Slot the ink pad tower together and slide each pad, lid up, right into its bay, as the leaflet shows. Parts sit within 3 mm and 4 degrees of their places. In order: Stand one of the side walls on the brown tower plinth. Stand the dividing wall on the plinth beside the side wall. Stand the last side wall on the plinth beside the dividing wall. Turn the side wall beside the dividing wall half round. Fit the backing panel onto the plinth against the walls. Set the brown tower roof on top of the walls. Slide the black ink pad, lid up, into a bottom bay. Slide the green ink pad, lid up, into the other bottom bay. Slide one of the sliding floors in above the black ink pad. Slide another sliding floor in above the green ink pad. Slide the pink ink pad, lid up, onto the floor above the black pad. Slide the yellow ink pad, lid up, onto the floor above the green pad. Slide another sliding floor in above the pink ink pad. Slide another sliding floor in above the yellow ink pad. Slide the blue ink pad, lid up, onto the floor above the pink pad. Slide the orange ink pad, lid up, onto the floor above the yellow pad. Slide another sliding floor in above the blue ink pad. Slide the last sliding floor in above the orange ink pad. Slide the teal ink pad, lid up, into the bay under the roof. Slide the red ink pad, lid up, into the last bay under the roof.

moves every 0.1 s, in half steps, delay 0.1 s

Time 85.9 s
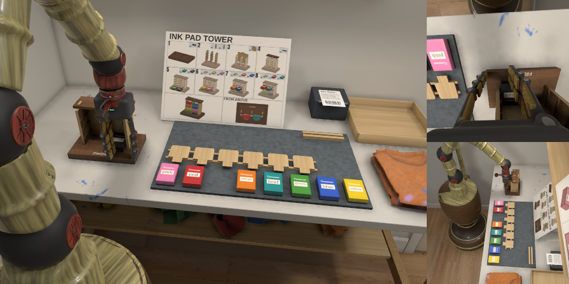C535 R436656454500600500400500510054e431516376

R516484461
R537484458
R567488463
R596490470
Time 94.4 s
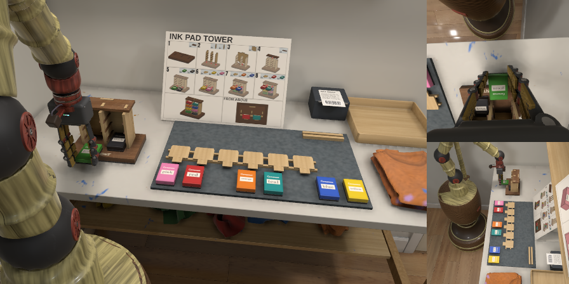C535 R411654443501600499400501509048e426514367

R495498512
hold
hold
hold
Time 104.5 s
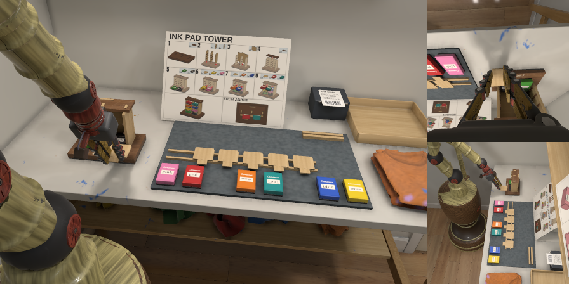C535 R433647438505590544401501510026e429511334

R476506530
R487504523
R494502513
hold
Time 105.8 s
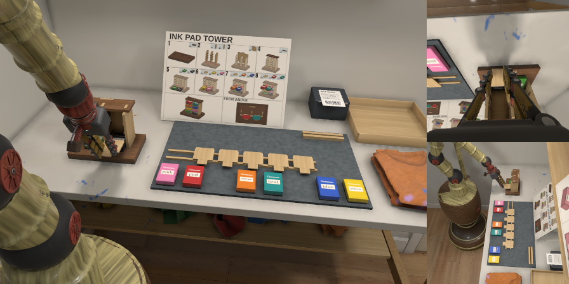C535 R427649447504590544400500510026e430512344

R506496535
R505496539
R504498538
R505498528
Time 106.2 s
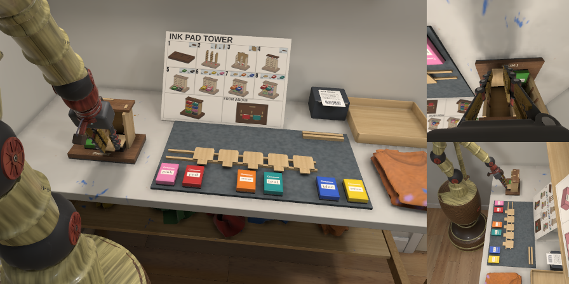C535 R428649455504590543400500510026e429512352

R502496515503502500510
R502496504503502500508
hold
R501498498500500500500
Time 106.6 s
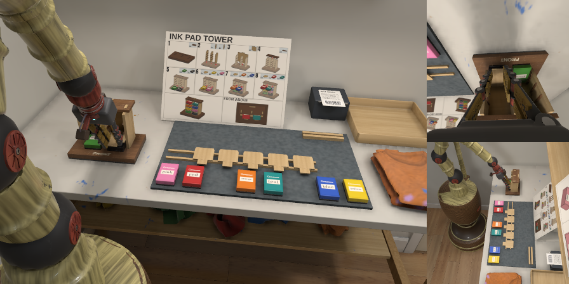C535 R428649459505590544401500511026e429512355

hold
hold
hold
hold
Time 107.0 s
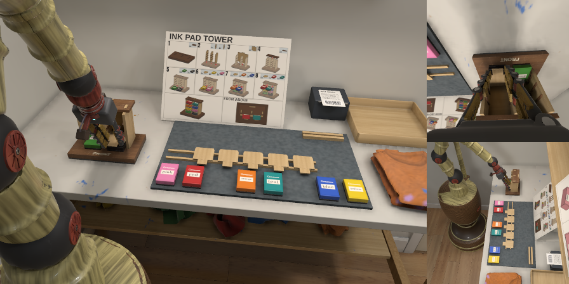C535 R428650459505590544401500511034e429512356

R500492484
R500490470
R500484449
R502484438500500500504
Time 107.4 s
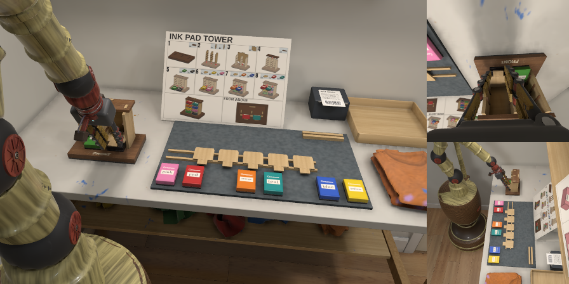C535 R428649455505590544401500511034e429512352

R517486451
R539492473
R570500493
R594502503
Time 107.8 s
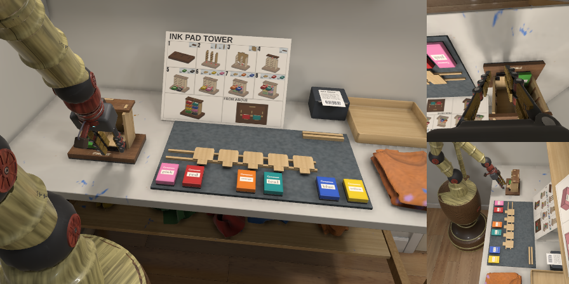C535 R433647447504589544401500511035e429511342

R609500503498500499500
R618498502
R622500501
R621502502500500497500
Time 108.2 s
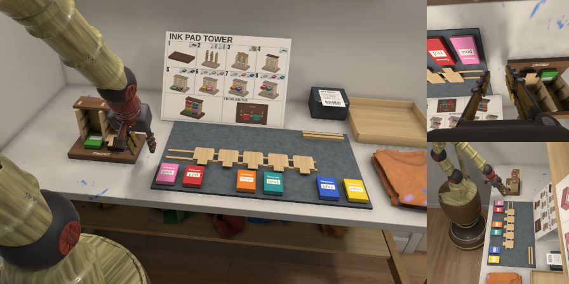C535 R455647449503590544400499510038e429511347

R619502504
R618502502
R612502503
R601502501
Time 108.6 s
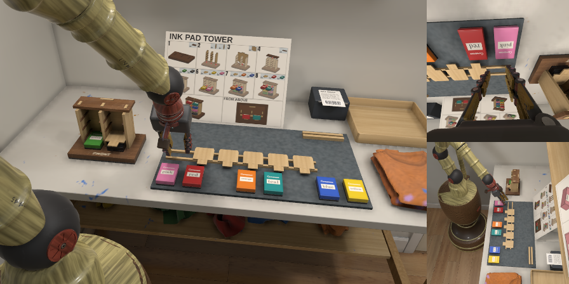C535 R479648450503590544400499509038e433515354

R574506501
R547510498
R521512497
R507508498
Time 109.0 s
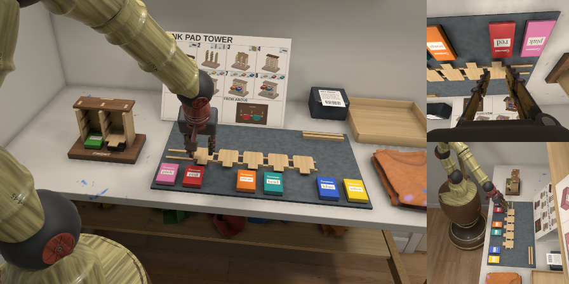C535 R493650450504590544400499510038e440517360

hold
hold
hold
R498510499
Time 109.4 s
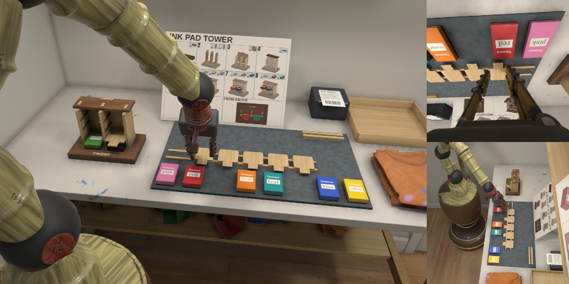C535 R493651451504590544400500510038e441518361

R497522497
R497526497
R498522499500500500500
R500514497
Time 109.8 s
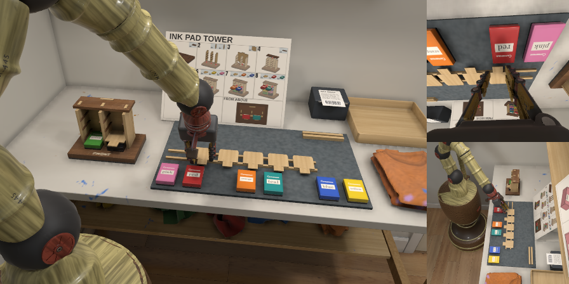C535 R493656451504590544401500510038e442519363

R500506497
R501500498
hold
hold
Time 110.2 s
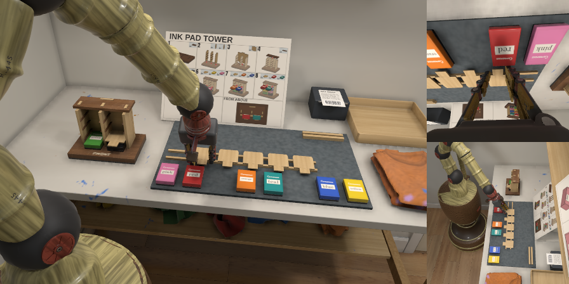C535 R493658451504590543401500510038e443520364

R498496499500500500478
hold
R500498497
hold
hold
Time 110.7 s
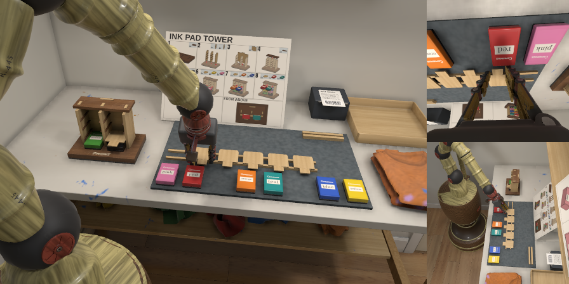C535 R493658451504590543401500510038e443520364

hold
hold
hold
hold
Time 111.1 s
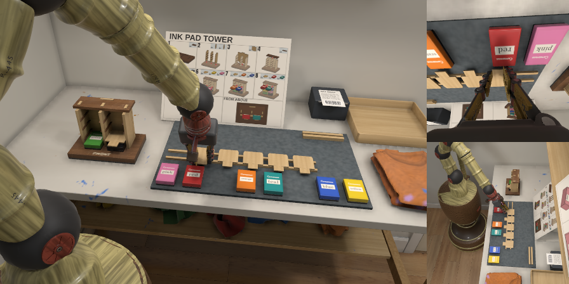C535 R493658451504590543401500510027e443520364

hold
R498486499
R497474497
R490464496
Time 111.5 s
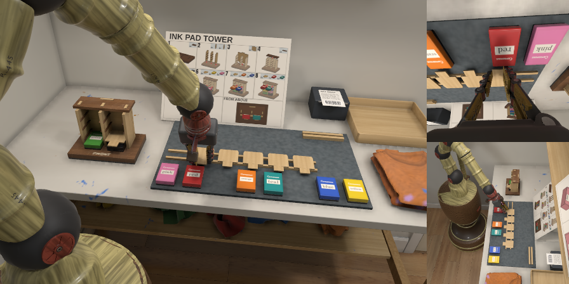C535 R493657451504590543401500510026e442520363

R476462494
R446468492
R420478488
R404482485
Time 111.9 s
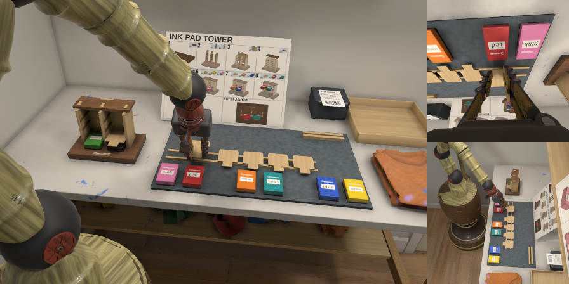C535 R487650450505590543401500510026e437517358

R397484484e461494447
R394484484e467496444
R393486483
R393488483
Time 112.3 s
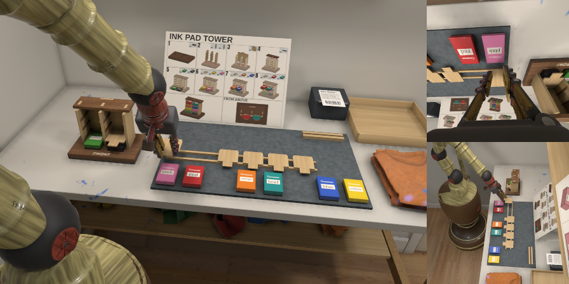C535 R464647446506590544401501511026e428513344

R393492483
R391494484
R391496484
R390498483
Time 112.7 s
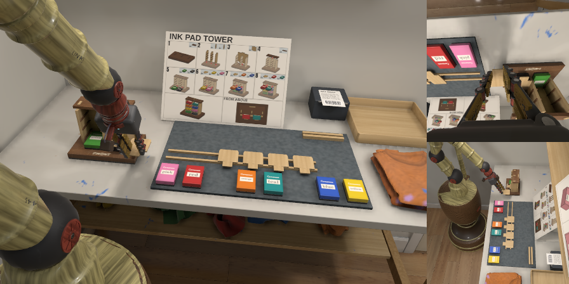C535 R442646443506590543401502511026e428511337

R390500483
R398502485
R413504490499498504500
R431508506
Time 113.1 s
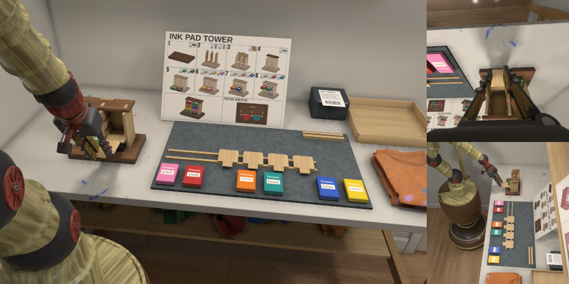C535 R421646440506590544401502510026e433514334

R446510522
R465510531
R481506528
R493500517
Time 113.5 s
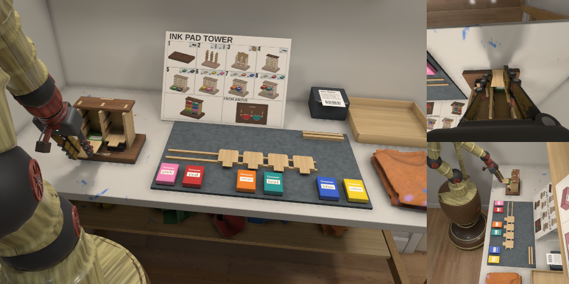C535 R411648444505590543401501510026e432515341

R496498507
hold
hold
hold
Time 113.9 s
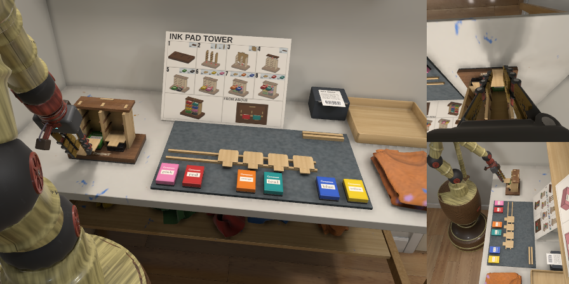C535 R410649447504590543400500510026e431515344

R503498505
R504500514
R504500520
R504498522
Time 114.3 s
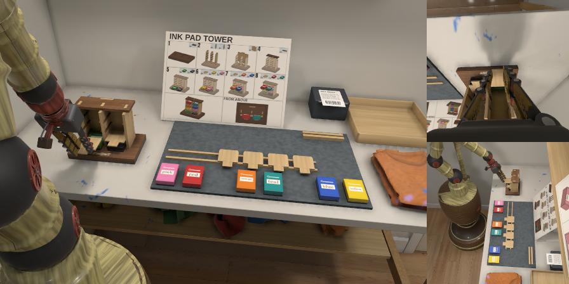C535 R410649449504590543400500510026e430515346

R505496528
R505496537
R505498539
R505498537
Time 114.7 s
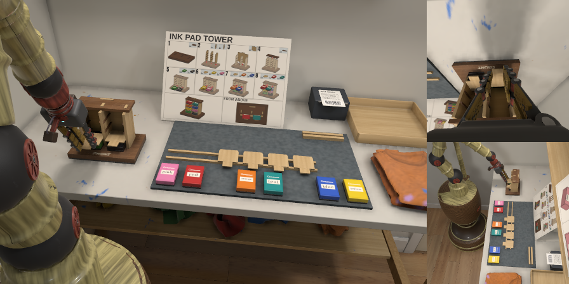C535 R411650456504590542400500510026e428515352

R504496522
R504496511503500500510
R502496504502500501508
R500496500500500500500
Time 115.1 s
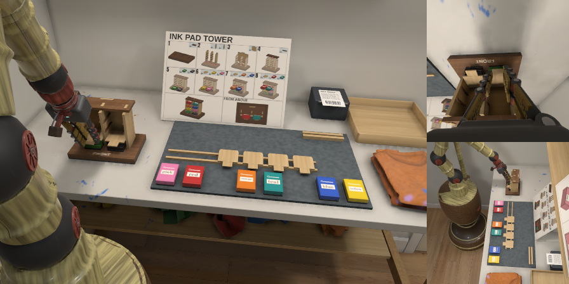C535 R411650461504590543400500510026e427515357

hold
hold
hold
hold
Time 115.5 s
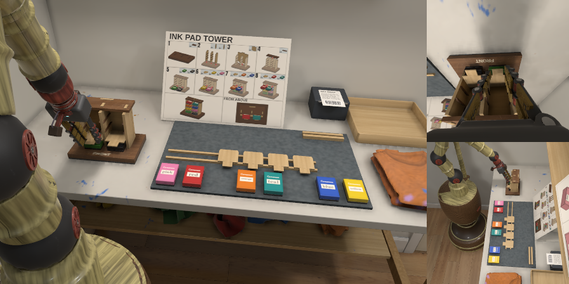C535 R411650461505590543400500510034e427515357

hold
R501494487
R498492472
R498486448
R502482435500500500523
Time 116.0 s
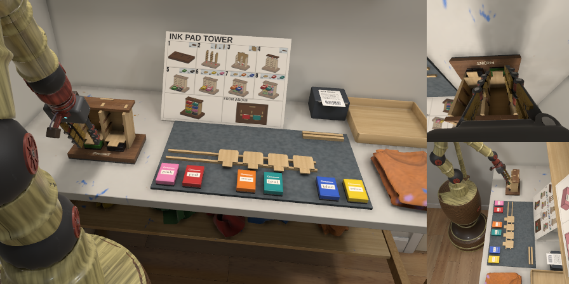C535 R411649456505590543400500510034e428515351

R515484441496500502500
R536492457490500502500
R562500466485500502500
R583504469480500501500
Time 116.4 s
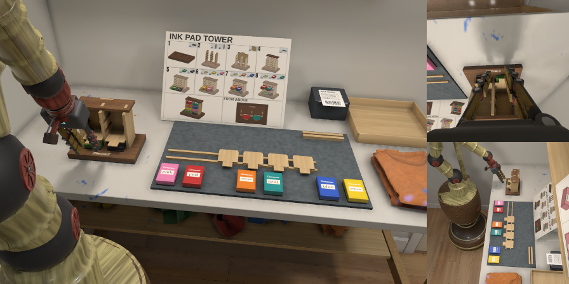C535 R416647446504592540400500510035e430513344

R598502464477500501500
R605502462477500501500
R609502460476502500500
R609502460476502500500
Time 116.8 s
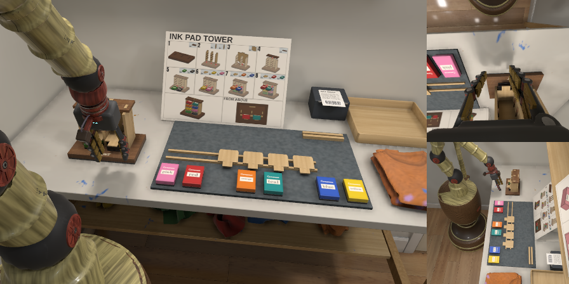C535 R438648439501597523400499509057e429510345

R608502462476502500500
R608502462476500500500
R601500464477500499500
R589502469480500498500
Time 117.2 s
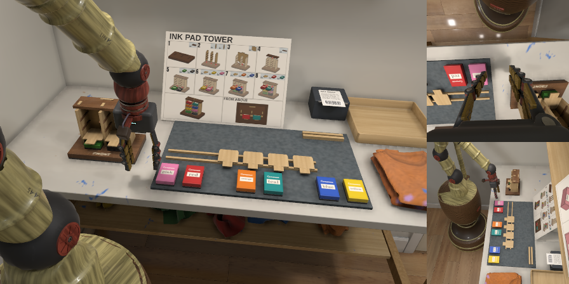C535 R457648432499600509400498509057e430510351

R564506476484502497500
R540512485
R518510492495500496500
R507508495
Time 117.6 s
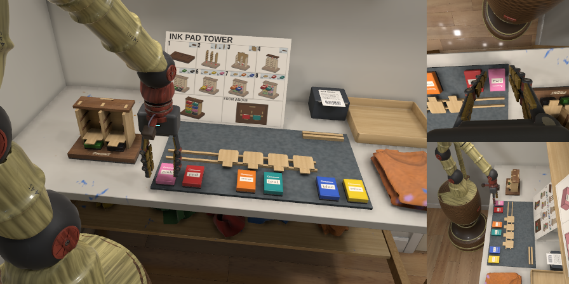C535 R468650429499600501401499510057e434510358

hold
hold
hold
R500506497
R500514497
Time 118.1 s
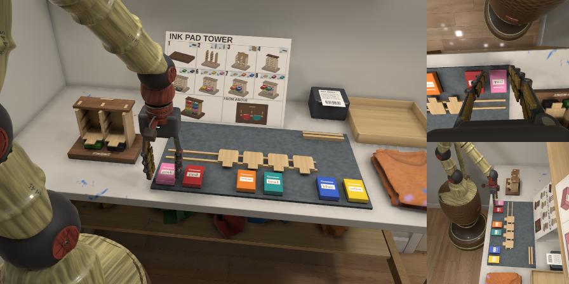C535 R469651429500600500400500510057e435510359

R501524496
R501526498
R500524497
R501516498500500500481
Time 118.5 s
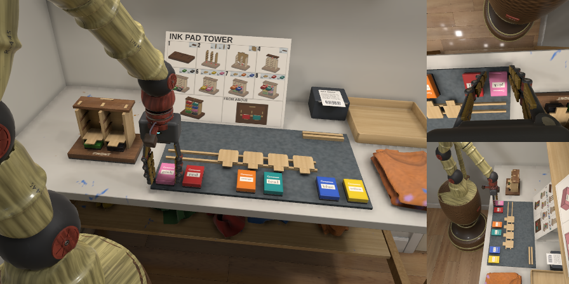C535 R469656428500600500400500510057e437511363

R500508497
R500504497
hold
hold
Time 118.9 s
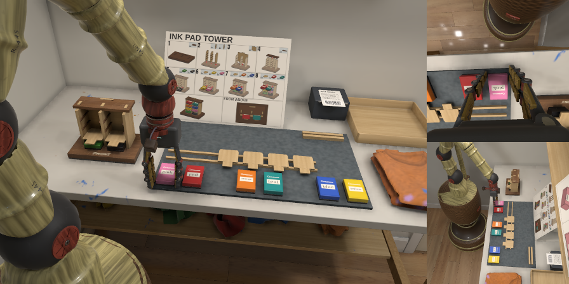C535 R469659428500600500400500510052e438512365

hold
hold
hold
R501484498
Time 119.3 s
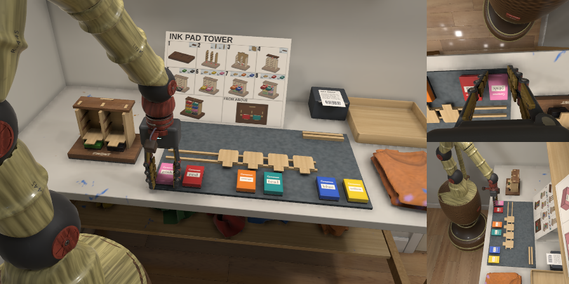C535 R469659428500600500400500510048e438512365

R500470497
R496458499
R487456499
R469466505
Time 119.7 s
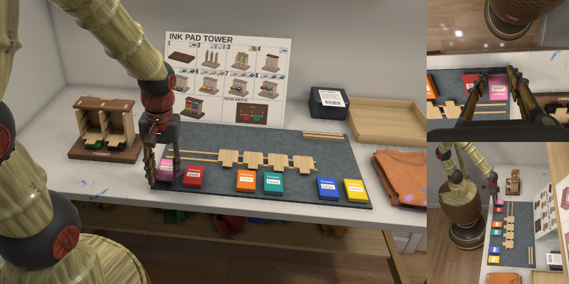C535 R468653429500600500400500510048e435511360

R447478509
R422484513
R403482519
R394480521
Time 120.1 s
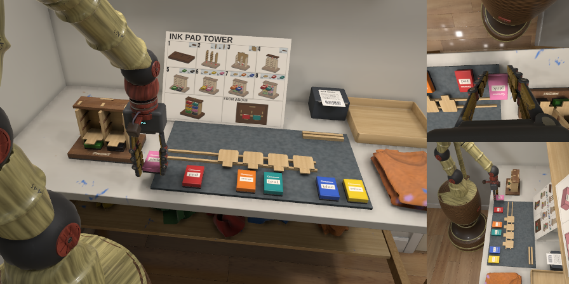C535 R458649430501600499400501510048e432510357

R395482519
R410484517
R427486516
R448494523
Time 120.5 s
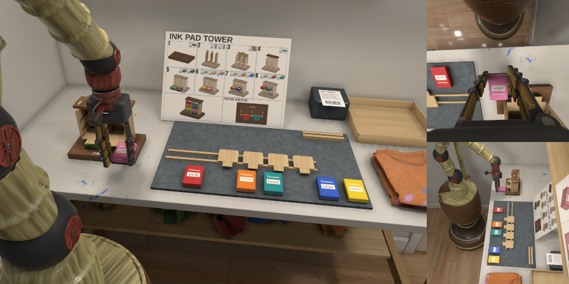C535 R437646435502600499400502510048e430509355

R461500532
R474504536
R485504532
R493502520
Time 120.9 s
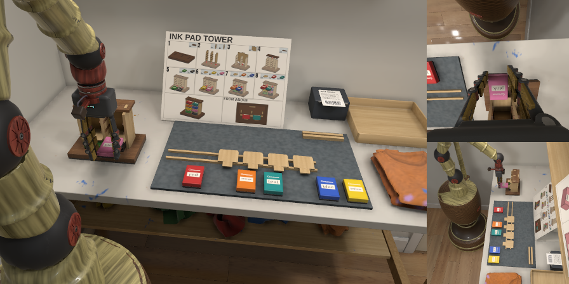C535 R428646441501600499400501510048e429510361

R496498510
hold
hold
R500498497
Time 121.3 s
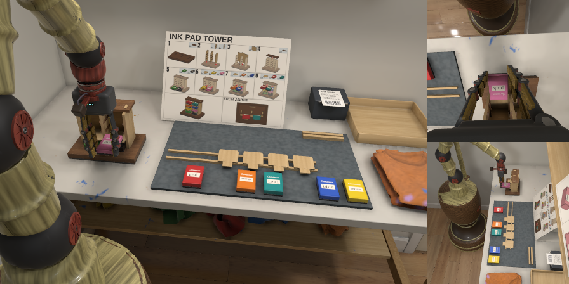C535 R427647444500600499400500510048e429510364

hold
hold
hold
R502500510
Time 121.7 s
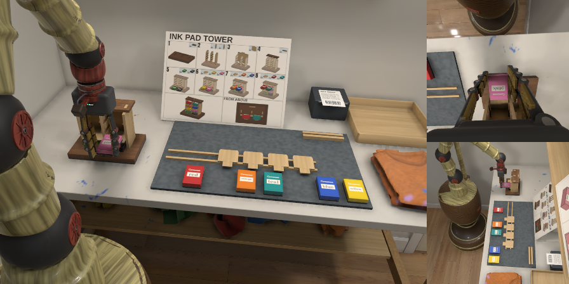C535 R427647444500600499400500510048e429510364

R504502525
R506502542
R506498551
R507498549
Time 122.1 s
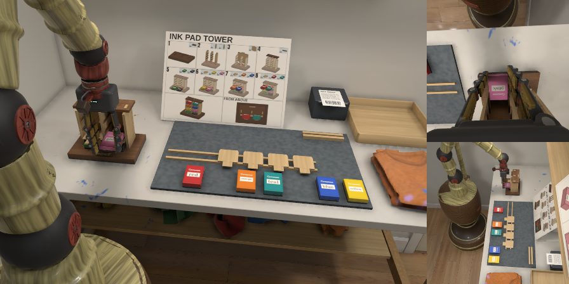C535 R427648451500600499400500510048e429511369

R505498539
R504498525
R504498511503500500510
R503498503500500500506
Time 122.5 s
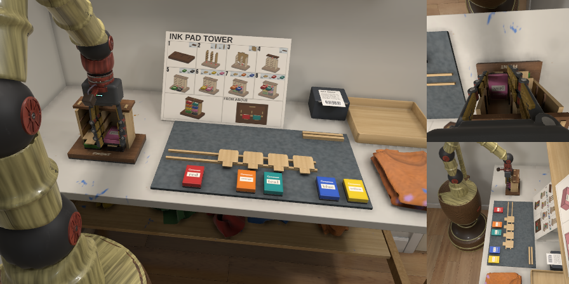C535 R428648458500600499400500510048e429513376

R500498500500500500500
R500498500
hold
hold
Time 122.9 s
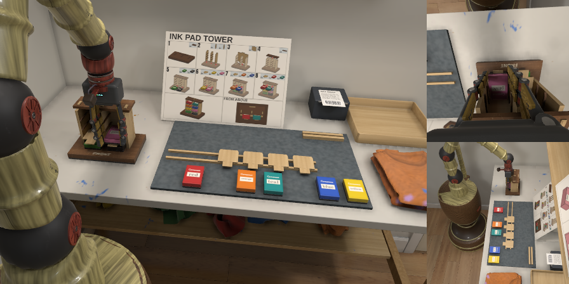C535 R428648459500600499400500510054e429513377

hold
hold
R500496484
R498496472
R499496459
